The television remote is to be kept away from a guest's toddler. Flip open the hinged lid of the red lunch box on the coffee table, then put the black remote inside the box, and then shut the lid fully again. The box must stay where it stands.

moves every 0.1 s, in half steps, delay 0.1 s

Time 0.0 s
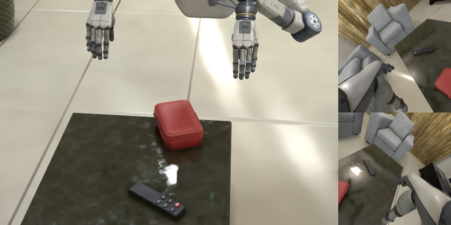C535 R451680600501600500489500401096t515488623i521606624m504606625r487607622l472604602e425658681 L551690585500600501511499599096t515512623i521394624m504394625r487393622l472396602e609678624

hold
R500504500 L500504500
R500516500e500516500 L500516500e500516500
R500530500e500532500 L500530500e499532497
R500542500e500542500 L500542500e500542500
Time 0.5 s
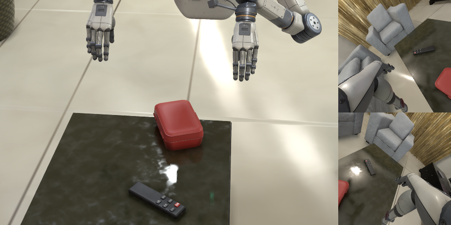C535 R451683600501600500489500401096t515488623i521606624m504606625r487607622l472604602e426659681 L551693585501600501511499599096t515512623i521394624m504394625r487393622l472396602e609679625

R500550500e503546503 L500550500e504544506
R500552500e503546503 L500552500e504544506
R500544500e500542500 L500544500e501542503
R500540500e500540500 L500540500e498540499
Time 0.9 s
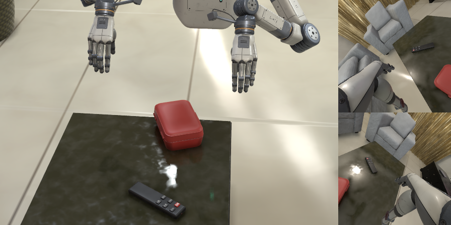C535 R451693600501600500489500401096t515488623i521606624m504606625r487607622l472604602e426669681 L551704585500600501511499599096t515512623i521394624m504394625r487393622l472396602e610688625

R500540500e500540500 L500540500e500540500
R500538500e500540500 L500540500e500540500
R500538500e500540500 L500540500e500540500
R500538500e500540500 L500538500e500540500
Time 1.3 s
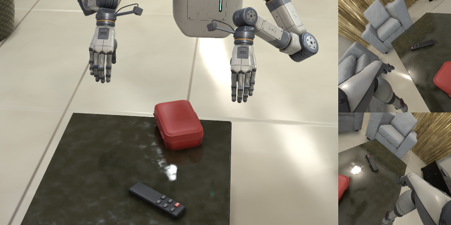C535 R451702600501600500489500401096t515488623i521606624m504606625r487607622l472604602e426678681 L551712585501600501511499599096t515512623i521394624m504394625r487393622l472396602e610697626

R500540500e500540500 L500538500e500540500
R500534500e497536497 L500532500e498538495
R500520500e495526496 L500518500e496530489
L500506500
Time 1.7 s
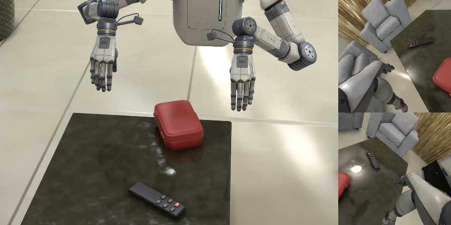C535 R451710600501600500489500401096t515488623i521606624m504606625r487607622l472604602e426686681 L551720585501600501511499599096t515512623i521394624m504394625r487393622l472396602e610706625

hold
hold
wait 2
Lt503498501i500498499
R500500500 Lt530479502i501490496m500493499r500498499
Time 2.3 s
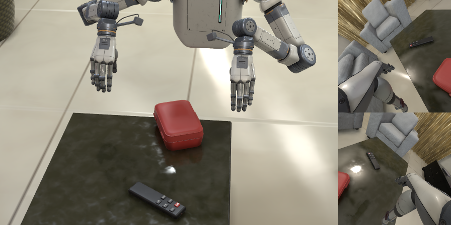C535 R451710600501600500489500401096t515488623i521606624m504606625r487607622l472604602e425687681 L551720585500600501511499599096t515512623i521394624m504394625r487393622l472396602e609707624

Lt555449491i503474485m500482496r499488496l498497498
Lt555422471i505467477m500469489r497480491l494491493
Lt520412454i505472477m500463480r496468480l490485487
Lt489433461i503483483m500476485r496476482l490483483
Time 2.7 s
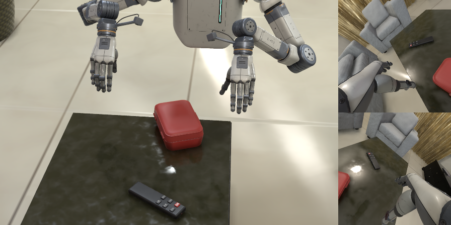C535 R451710600501600500489500401096t515488623i521606624m504606625r487607622l472604602e425687681 L551720585501600501511499599077t571466615i524372612m504375621r486381617l470394601e609707624

Li501493492m500488490l494489488
Lt488486491i500498497m501495495r499499499l497497496
Lt494496499i499515510m501505504r500504504l499498497
Lt500501501i498538513m501529515r502520513l501506504
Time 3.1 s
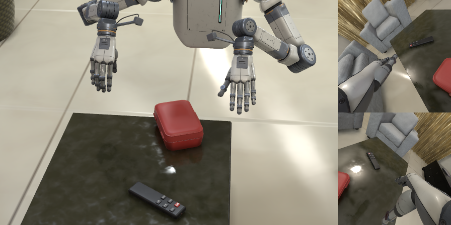C535 R451710600501600500489500401096t515488623i521606624m504606625r487607622l472604602e425687681 L551720585501600501511499599030t561400576i526360601m504349605r483358600l461381590e609707624

Lt504505503i497549506m500551512r503542512l504524509
Lt504504502i498542493m500552499r503551502l506541504
Lt504503501m500536493r502539494l505540496
hold
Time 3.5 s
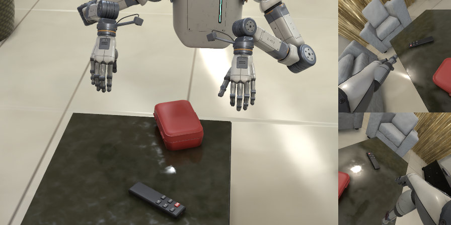C535 R451710600501600500489500401096t515488623i521606624m504606625r487607622l472604602e425687681 L551720585500600501511499599000t563402578i523411610m505399617r486401614l466408601e609707624

Lt501501501m500506498r501507497
Lt500501501m500502499r500503498l501503497
Lr501507504l500506503
Lr501507504l499506503
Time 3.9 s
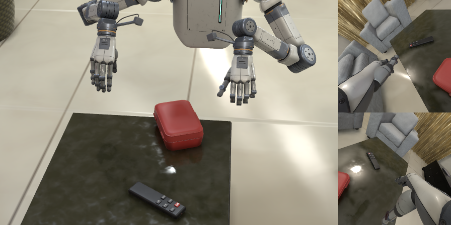C535 R451710600501600500489500401096t515488623i521606624m504606625r487607622l472604602e425687681 L551720585501600501511499599000t564404579i523419605m505416611r487421607l468430593e609707624

Lr501507504l499506503
Lr501507503l500506503
Lr500505503l501506502
Lr500502503l502506502
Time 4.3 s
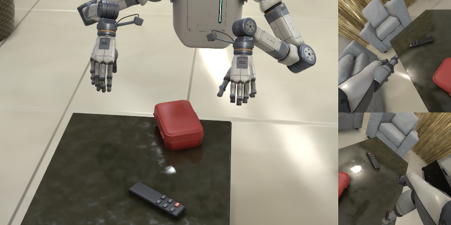C535 R451710600501600500489500401096t515488623i521606624m504606625r487607622l472604602e425687681 L551720585501600501511499599000t564404580i523419605m505416611r488429612l467437597e609707624

Lr500498503l502506502
Lr500496503
Lr500496503l500501503
Lr500496503l499498503
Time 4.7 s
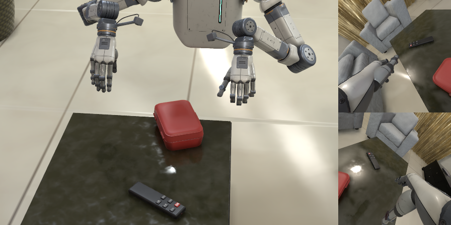C535 R451710600501600500489500401096t515488623i521606624m504606625r487607622l472604602e425687681 L551720585501600501511499599000t564404580i523419605m505416611r488428617l470445600e609707624

Lr500496503l499497503
Lr500496503l499496503
Lr500497502l499496503
R502504501498496499500t500510501i500490501m500489500r500489500l500492504 L497502503500510500500l499496503
R505510502496486500500t500512501i500488501m500488500r500488500l500491505 L491506505503532499500l499496502
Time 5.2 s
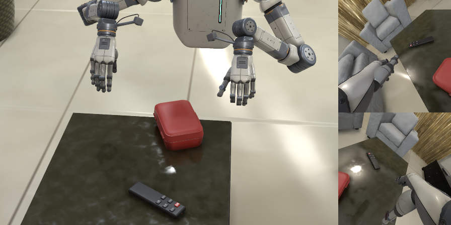C535 R451710600501600500489500401096t515488623i521606624m504606625r487607622l472604602e425687681 L551720585501600501511499599000t564404580i523419605m505416611r488422621l468440605e609707624

R507514503491480500500t500513501i500487500m500488500r500489500 L486508507505548498500l499495502
R509516504491478500500t500512500i500489500m500488500r500488500l501493503 L485508509505554498500l499495502
R509518504491476500500t500512500i500488500m500488500r500488500l501491503 L484508511505554498500l499496502
R510518502491476500500t500512500i500488500m500488500r500488500l501490502 L483508510505554498500l499498501
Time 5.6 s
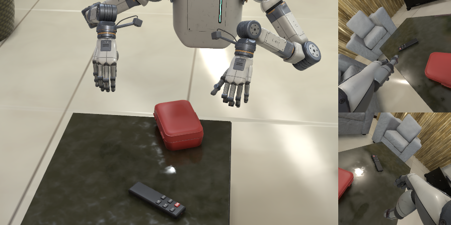C535 R452712600501600495502495400073t515503625i521590625m504591625r488592622l472595607e429692685 L548722586503600503541496591000t564404580i523419605m505416611r488422621l467434608e614705626

R510516502490478498500t500511500i500488500m500488500r500488500l500487501 L483508508505554498500
R507516503490478498500t500510500i500488500m500488500r500488500l500489500 L483508508503554497500
R507518503492476499500t500509500i500488500m500488500r500488500l500490500 L484508511503554497500
R509518504492476499500t500509500i500488500m500488500r500488500l500490500 L484508511502554496500
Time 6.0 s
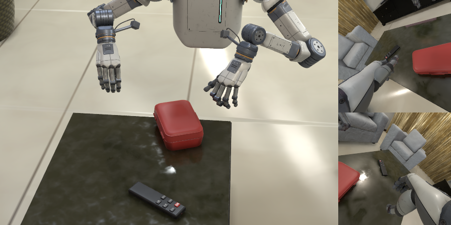C535 R455716600503599488519487403043t515517625i521574625m504575625r488576622l473579610e433696690 L545723588506600505574492567000t564404580i523419605m505416611r488422621l466432609e617702624

R509518504490478498500t500510500i500495500m500489500r500489500l500489500 L483508508502554495500
R508516501491478496500t500510500i500494500m500494500r500494500l500490500 L483508508502554495500
R508516501493476497500t500503499i500497499m500499499r500497500 L484508511502554495500
R509516504493476497500t501514495i500489497m500495498 L484508511500554496500
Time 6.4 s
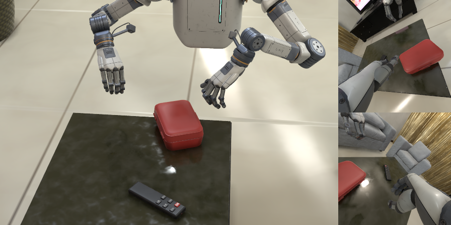C535 R457719601508598482536480409020t515529625i521564626m504562626r488562622l473566610e436698694 L541725590512599504594487532000t564404580i523419605m505416611r488422621l466432609e615700620

R509518504491478496500t500503499i500498499m500499499 L483510510500554496500
R507518503492478494500t501512497i500495499m500496499 L484510511501554494500
R508516501492476494500t502518493i499492497m500495498 L484508511498554495500
R508516501493476495500t502521491i499490496m500494498 L484508511498554495500
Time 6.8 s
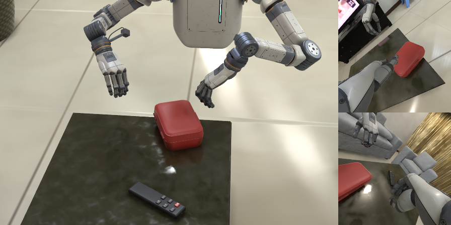C535 R459723601515596478550473418007t516537622i521558624m504560624r488562622l473563610e438699695 L538727593517599499598483491000t564404580i523419605m505416611r488422621l466432609e609699615

R508518501493478495500t499490504i500506502m500503502 L484508512498554495500
R508518501492478494500 L484508512498554495500
R510516502492476494500 L484510511498554495500
R510516502494476493500 L484510511495554496500
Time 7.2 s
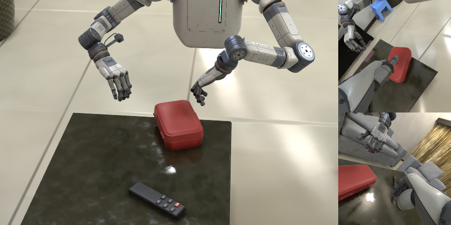C535 R461726601523594475562466429005t515538623i521559625m504559625r488562622l473563610e439701693 L535729595518598490586479454000t564404580i523419605m505416611r488422621l466432609e602698610

R508518501494476493500 L486508511495554496500
R508518501494476493500t500499500 L486508511495554496500
R508518501494478493500 L484508511497556497500e473482477
R508516501494478493500 L486508511496554498500e476476476
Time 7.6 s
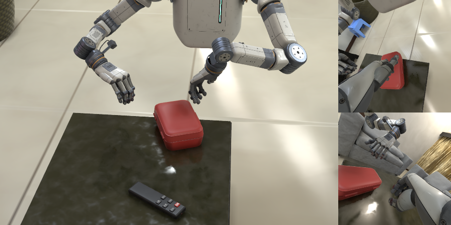C535 R463730602532592475572460443012t515533624i521560625m504561625r488562622l473563610e439703689 L531731597515597480559475424000t564404580i523419605m505416611r488422621l466432609e595697605

R508516501495476491500 L486508511495554498500e478470475
R508516501497476492500 L486510511495554498500e476474481
R508518501497478492500 L486510511494554499500e473484486
R508518501497478492500 L486508511496554500500e476482485
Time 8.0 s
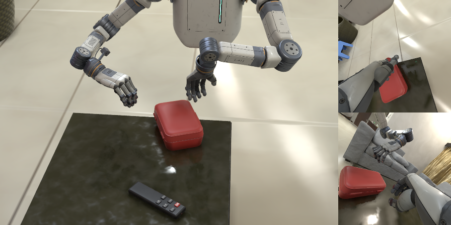C535 R465733602541588478578453458013t515533624i521560625m504561625r488562622l473563610e438705684 L528733599507596472523471407000t564404580i523419605m505416611r488422621l466432609e590691600

R508518501498478490500 L486508511496554500500e477476483
R509516500498476490500 L487508510494554499500
R509516500497476492500 L489510510493554501500e478484490
R509516500497478492500 L489510510495554502500e482476487
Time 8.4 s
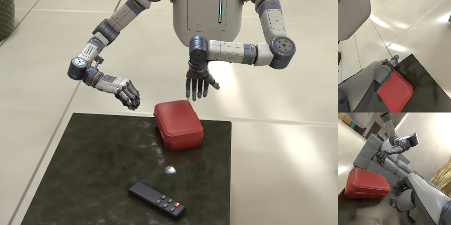C535 R468737602551584485581446475013t515533624i521560625m504561625r488562622l473563610e438707674 L524735601493594467480467408000t564404580i523419605m505416611r488422621l466432609e583686597

R509516500498478490500 L488508508495554502500e481478489
R509518500498476490500 L487508510497554503500e481486494
R509518500500476491500 L487508510497554503500e484494497
R509516500500478491500 L488508508496554505500
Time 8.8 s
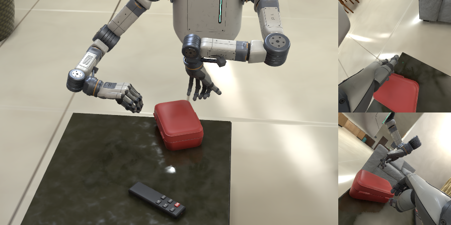C535 R469740603558581492580441489013t515533624i521560625m504561625r488562622l473563610e439708668 L522736603480593469450463422000t564404580i523419605m505416611r488422621l466432609e580683596

R509516500500478491500 L488508508496554505500
R509518500500478491500 L486508507496554505500
R509518500500476489500e509494449 L486510507496554505500
R511516500502476490500e504488447 L486510507498554505500
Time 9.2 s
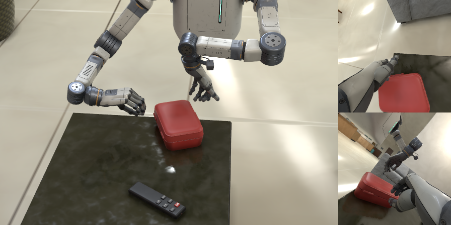C535 R471744603564577502577436502013t515533624i521560625m504561625r488562622l473563610e442709658 L518738605466591478424459449000t564404580i523419605m505416611r488422621l466432609e577682595

R509516500501478492500e506486446 L487508505498554505500
R509518500501478492500e513486442 L487508505498556505500
R507514499501482494500e512488448 L489506506498544504500
R503506499502490496500e506492472 L494504504499522502500
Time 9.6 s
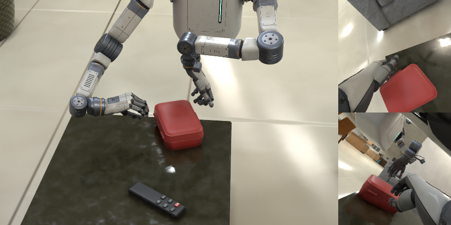C535 R474748603568572514570430514013t515533624i521560625m504561625r488562622l473563610e444706646 L515740607456589492412455484000t564404580i523419605m505416611r488422621l466432609e576681595

L499500502500506500500
hold
hold
R504516500 L491522496500500500500
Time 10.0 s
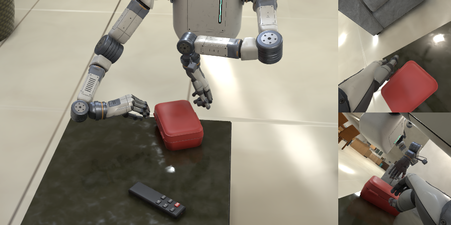C535 R474748603569570518568429517013t515533624i521560625m504561625r488562622l473563610e444705642 L514740608455589497411455494000t564404580i523419605m505416611r488422621l466432609e575680595

R511530500 L484542493500502500500
R511532500 L487544494
R508524501 L495532498
R504512500 L498518499
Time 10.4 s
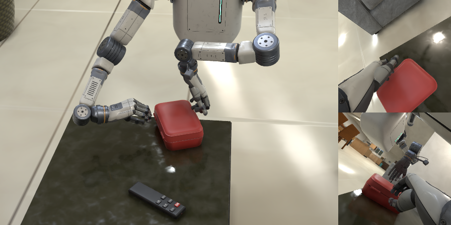C535 R476753603569570518568429517013t515533624i521560625m504561625r488562622l473563610e447706639 L512747607455589497411455495000t564404580i523419605m505416611r488422621l466432609e573683596

hold
Lr499499501
Lr499498501
Lr499496501
L500508500r499495501
L500514500r499494501
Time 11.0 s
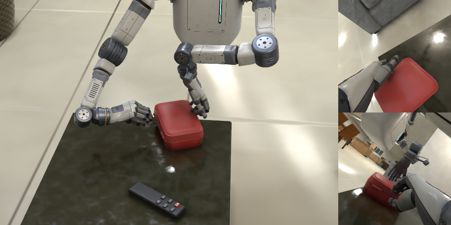C535 R476755603569570517568429517013t515533624i521560625m504561625r488562622l473563610e448706638 L512749607455589497411455495000t564404580i523419605m505416611r487423621l466432609e573684596

Lr499492502
Lr500490502
L497510501r500489502
Lr500487502
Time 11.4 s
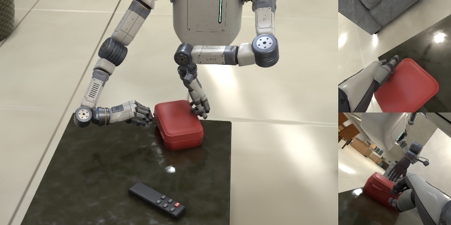C535 R476755603569570517568429517013t515533624i521560625m504561625r488562622l473563610e448706638 L512750607456590498411456495000t564404580i523419605m505416611r488425620l466432609e573684596

R500502500 L500508500r500487502
R500510500500502500500 L512496503r500486501
R502516501 L525486507r500485501
R504518502 L541494512499500502500r499486501
R507516503 L545510511r499500501
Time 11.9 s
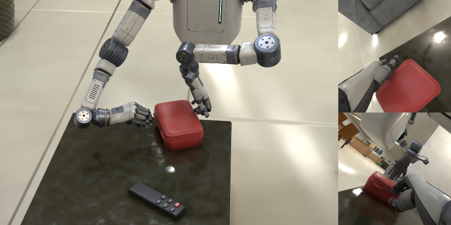C535 R476757603569570517569429516013t515533624i521560625m504561625r488562622l473563610e449706637 L514748608455589498411455495000t564404580i523419605m505416611r488414622l466432609e575684596

R510512502 L538534508r500509500
R510508502 L522554505r500511500
R510506502 L508560501r500508499
R510504502 L495552498
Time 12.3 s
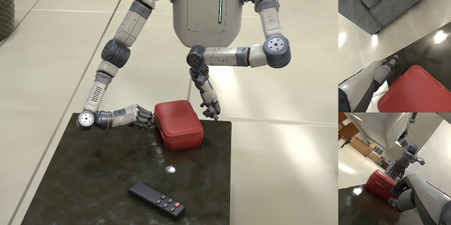C535 R478759604569570517569429516013t515533624i521560625m504561625r488562622l473563610e451707636 L522755609455589498411454495000t564404580i523419605m505416611r487418622l466432609e583686597

R510502502 L482534496
R512500503 L478520495
R512500503 L476510494
R512502503 L476502494
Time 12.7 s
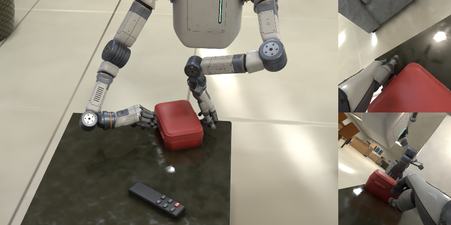C535 R481760604569571517569429516013t515533624i521560625m504561625r488562622l473563610e451709639 L519763608455589498411455495000t564404580i523419605m505416611r487422621l466432609e578691599

R512504503 L477500497
R514506504 L478500495
R514506504 L478500495
R514508504 L475498493i500502500
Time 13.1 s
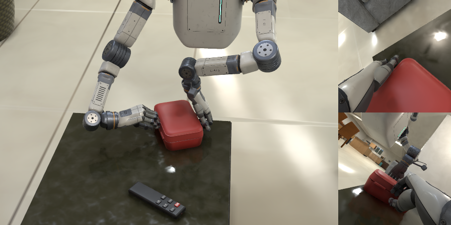C535 R483760605569570516568429516011t515533624i521560625m504559625r488562622l473563610e451709641 L515764608455589498411455495000t564404580i523418605m505416611r487421621l466430609e575691599

R514510504m500504501 L476498494r501504501l502505499
R512510503499498502500i501504501m500507502 Lr502507501l503509499
Ri501506502m500509503 Lr502511500l503513498
Rm499510504 Lr502513499l503514498
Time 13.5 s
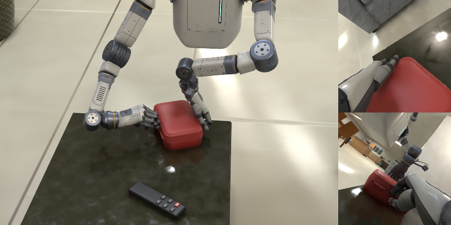C535 R483760605569570516568429516008t515533624i521557624m504555622r488561622l473563610e451710641 L514764608457590498410457495000t564404580i523415605m505416611r488419622l466428609e573691599

R513510506i500507503m499511505 L482498496496498505500r501515498l503514498
R515510506i500508503m499512505 L477492497487500505500r501515497
R517510505i500509503m499513505 L474488499478502505500r500514497l502512499
R519510506i501511503m499514505 L471486502472502505500r500513497l502511499
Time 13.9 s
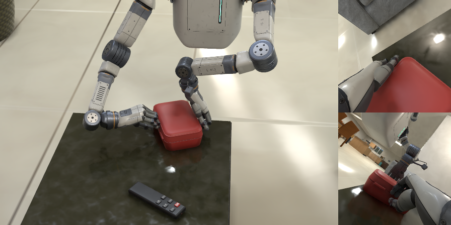C535 R483760605569570516569429516008t515533624i521556624m504555623r488561622l473563610e451710641 L514763608457590494410457499000t564404580i523416606m505416611r488422622l466432609e572691599

R521510507i501512503m500516505 L469488501471502507500r501512497l502509500
Ri501513503m500517505 L469490501471502507500r502511497l502507500
Ri501515503m500519506 L470490500469500506500l502506500
Rm499520506 L470492500469500506500r503512497l501505500e467516516
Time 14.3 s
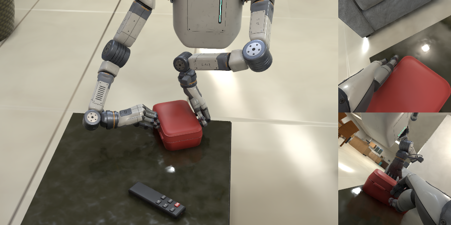C535 R483760605569571516569429516007t515533624i521556624m504555623r488561622l473563610e450710642 L513762609458588479409459511000t564404580i523413606m505415611r486421621l466433609e568691600

R524510506i501516504m499521506 L471492500468500508500r504513497l501504499e475528522
Ri501517504m499522506 L472492499468502508500r504514498l501504499e478532525
R524512506i501518504m499522506 L470490498468502508500r504513499l501502498e479532528
Ri501518504m499523506 L470490498467502510500r504511501l500501498e478532530
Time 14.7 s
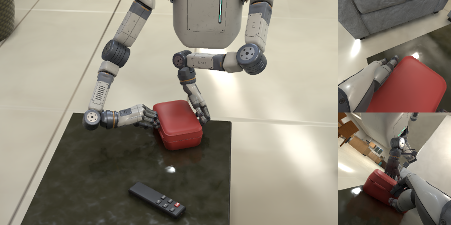C535 R483760605569570515569429516009t515533624i521557624m504556624r488562622l473563610e450710642 L513762610458583463410463521000t564404580i523411607m505414611r488420620l467433609e564696603

Ri501519504m499523506 L470492498469502510500r503510501l499500499e479528528
Ri501519504m499523506 L470492498478502510500r501511501l498499501e482518521
Ri501519504m499523506 Lr499513500l499501502
Lr498515499l500504502
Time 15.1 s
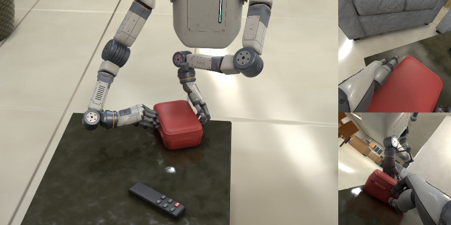C535 R482760605569570515569429516011t515533624i521559625m504559625r488562622l473563610e450709642 L512761611457576451410466526000t564404580i523409607m504412611r489416622l465431608e562701608

Ri501519503 Lr498516498l502504502
Rm499522505 L470492493l503505501
R526516505i501520503m498523505 L468492493496496509500l504505499
R528520506 L469492491494490508500l503502499e485512515
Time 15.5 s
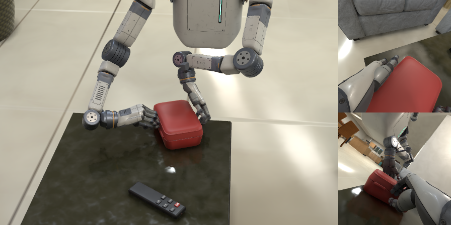C535 R482760605569571516569429516012t515533624i521560625m504560625r488562622l473563610e450709641 L512761610457576451410466526000t564404580i522409607m504412611r486417622l466430611e562702609

R500500500500500500500 L500500500500502500500r500516499l502500499e500500500
Ri502520503
Ri502515502
Ri501508501m499509502 Lr500508499
